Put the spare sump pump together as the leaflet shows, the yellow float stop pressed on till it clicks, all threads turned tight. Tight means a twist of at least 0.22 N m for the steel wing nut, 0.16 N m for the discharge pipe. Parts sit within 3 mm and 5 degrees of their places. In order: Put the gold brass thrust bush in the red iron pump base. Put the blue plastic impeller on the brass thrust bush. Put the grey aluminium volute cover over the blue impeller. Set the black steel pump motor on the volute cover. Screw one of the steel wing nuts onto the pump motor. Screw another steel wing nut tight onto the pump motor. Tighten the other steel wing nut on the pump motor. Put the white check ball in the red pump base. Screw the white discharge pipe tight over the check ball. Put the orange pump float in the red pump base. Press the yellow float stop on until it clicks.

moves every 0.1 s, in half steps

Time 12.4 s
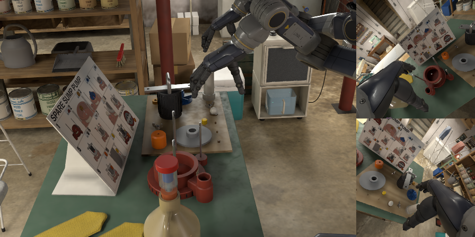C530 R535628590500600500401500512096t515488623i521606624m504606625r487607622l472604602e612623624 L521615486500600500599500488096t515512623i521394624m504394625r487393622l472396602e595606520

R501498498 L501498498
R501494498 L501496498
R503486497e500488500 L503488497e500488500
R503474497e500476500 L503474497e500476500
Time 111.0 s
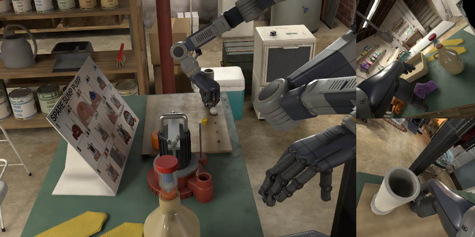C530 R524687597500600500587500450006t514535624i525559626m506553625r491540559l479540553e563598614 L545615385476596487595526516096t515512623i521394624m504394625r487393622l472396602e553608450

Rr499501498l500501498e470464508
R502498499e468460507
Re456446506
R500498500t503512496i497492497r500502499l500501499e455448499
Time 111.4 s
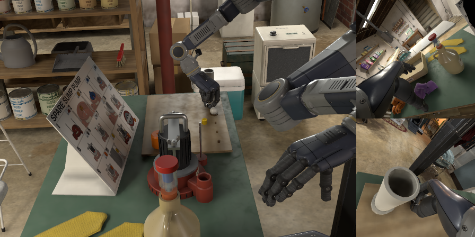C530 R524687597500600500587500450006t514535624i525559626m506553625r490540557l479541551e557589616 L545615385476596487595526516096t515512623i521394624m504394625r487393622l472396602e553608450

Re462460494
Re464464491
Re463466487
hold
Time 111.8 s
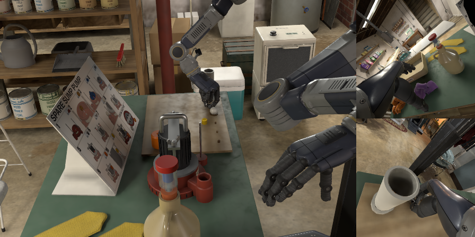C530 R524687597500600500587500450007t515535624i524560626m506553625r490542556l478542551e549581614 L545615385476596487595526516096t515512623i521394624m504394625r487393622l472396602e553608450

hold
hold
hold
R504476498
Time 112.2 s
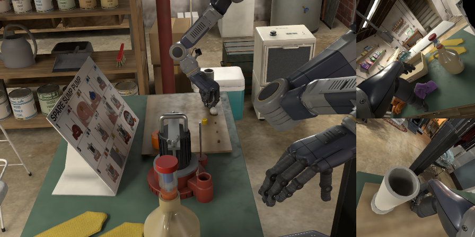C530 R524687597500600500587500450007t515535624i524560626m506553625r490542556l478542551e549580614 L545615385476596487595526516096t515512623i521394624m504394625r487393622l472396602e553608450

R505450496e517476521
R497426486i498490497r500501500e528474526
R491414469500498500500e527478523
R480418445500488500500e495474503
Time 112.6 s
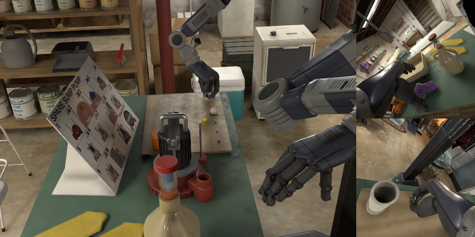C530 R523673594499600500587500451007t515535624i524561626m506553625r490543556l478542551e554574619 L545615385476596487595526516096t515512623i521394624m504394625r487393622l472396602e553608450

R472432425501476497500
R467444409501472497500
R465452404500472500500
R465454404498472501500e436482446
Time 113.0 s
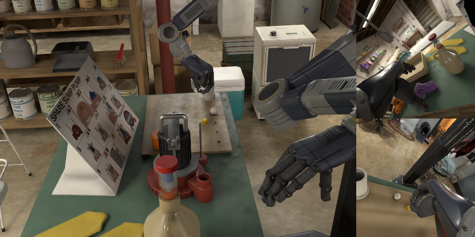C530 R515660576500600500595500468007t515535624i524560626m506553625r490543556l478542551e544569613 L545616385476596487595526516096t515512623i521394624m504394625r487393622l472396602e553608450

R466454403500472500500e434480437
R466454403500474500500e438484432
R466456403500474500500e442490426
R467456405500474500500e446488420
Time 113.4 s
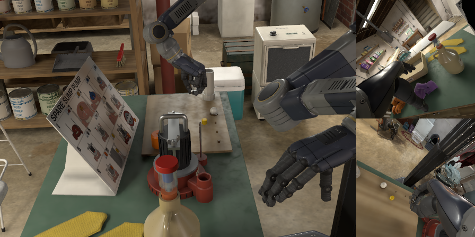C530 R507650555500600501599500489007t515535624i524560626m506553625r490543556l478542551e530566598 L545616385476596487595526516096t515512623i521394624m504394625r487393622l472396602e553609450

R466456403500474500500e447488410
R465456404498474501500e452478401
R467456405498474501500e458482396
R467456405500472500500e467488391
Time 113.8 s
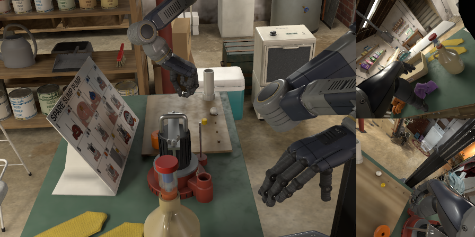C530 R499640534500600500600500509007t515535624i524561626m506553625r490543556l478542551e520561578 L545615385476596487595526516096t515512623i521394624m504394625r487393622l472396602e553608450

R467462405500470500500t502511497i498489496m500499500e475496385
R467470409500474500500
R472482420500480500500
R485508452
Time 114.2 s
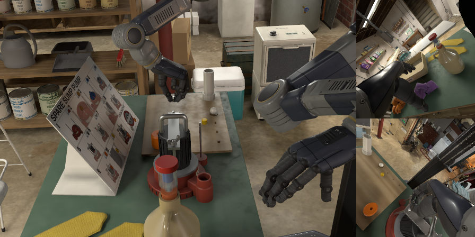C530 R491634514501600500596499528007t515535624i524560626m506554625r490543556l478542551e517562553 L545616384476596487595526516096t515512623i521394624m504394625r487393622l472396602e553609450

R497528484499496503500
R501522502
hold
R502500504
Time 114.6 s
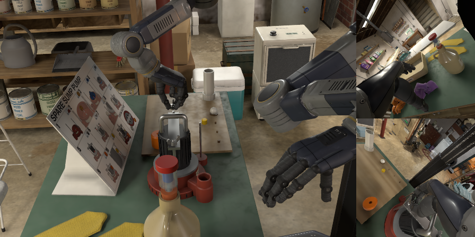C530 R490638511500600500596500529007t515535624i524560626m506554625r490543556l478542551e517565549 L545616385476596487595526516096t515512623i521394624m504394625r487393622l472396602e553609450

hold
hold
hold
hold
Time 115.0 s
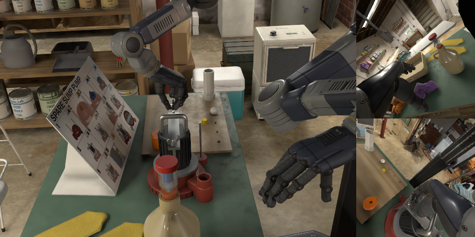C530 R490638511500600500596500529007t515535624i524560626m506554625r490543556l478542551e517565549 L545616384476596487595526516096t515512623i521394624m504394625r487393622l472396602e553609450

hold
R504498505
R503498505
R503498505
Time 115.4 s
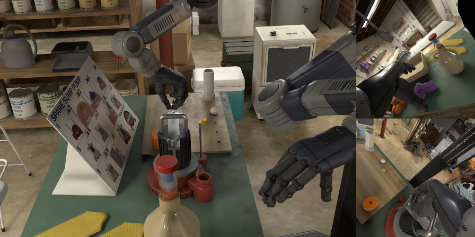C530 R490638512500600500596500529007t515535624i524560626m506554625r490543556l478542551e517565550 L545616385476596487595526516096t515512623i521394624m504394625r487393622l472396602e553609450

hold
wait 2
R503500501
R504506498
R505510496
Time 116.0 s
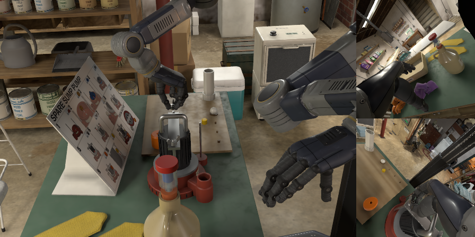C530 R490639512500600500596500529007t515535624i524560626m506554625r490543556l478542551e517566550 L545616385476596487595526516096t515512623i521394624m504394625r487393622l472396602e553609450

R505510496
R505508497
R504510500
R504510503
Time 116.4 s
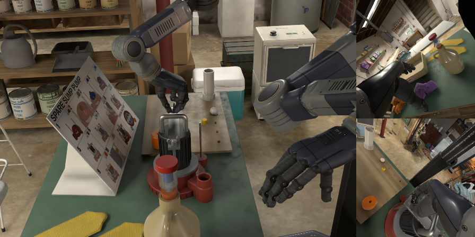C530 R491641511500600500596500529007t515535624i524560626m506554625r490543556l478542551e517567549 L545616385476596487595526516096t515512623i521394624m504394625r487393622l472396602e553609450

R504510503
hold
R504498503
hold
